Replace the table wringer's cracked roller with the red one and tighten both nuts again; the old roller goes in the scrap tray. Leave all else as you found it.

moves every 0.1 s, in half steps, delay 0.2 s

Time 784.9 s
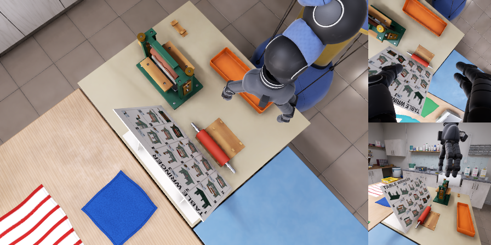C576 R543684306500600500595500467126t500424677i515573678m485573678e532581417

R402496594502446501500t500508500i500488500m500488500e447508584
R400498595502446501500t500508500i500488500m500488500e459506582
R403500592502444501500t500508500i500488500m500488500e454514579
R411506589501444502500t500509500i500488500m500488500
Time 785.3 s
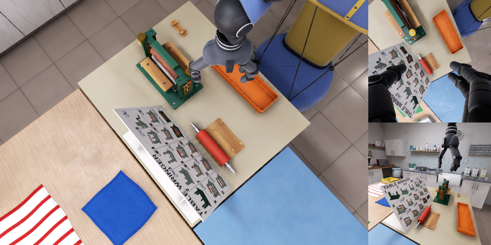C576 R521683326501600499600499508103t500432677i515558678m485558678e521579438

R424522576501444502500t500510500i500488500m500488500
R440536560502448501500t500510500i500488500m500488500e458534541
R466538534502458501500t500510500i500488500m500488500e459538518
R487532512502472501500t500512500i500488500m500488500
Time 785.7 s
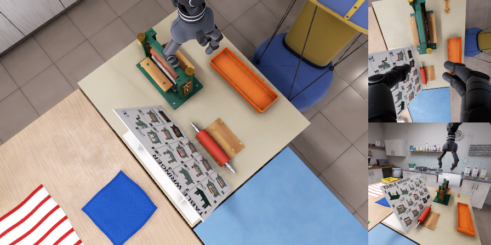C576 R500687346501600499585500552074t500445677i515542678m485542678e513581455

R502514501501486502500t500512500i500495500m500495500
R506502500t500512500i500495500m500495500
Rt500512500
Rt500503499i500497499m500497499
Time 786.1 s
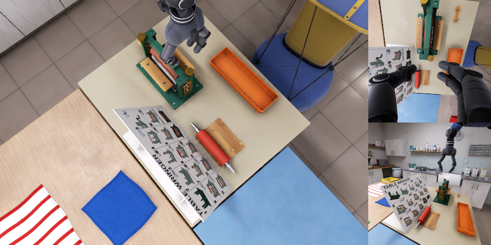C576 R496693349501600500575499566050t500457677i515530678m485530678e507586458

Rt500512496i500489497m500489497
Rt500502500i500499500m500499500
R504496501t500511498i500494499m500494499
R506494500t500499502i500505502m500505502
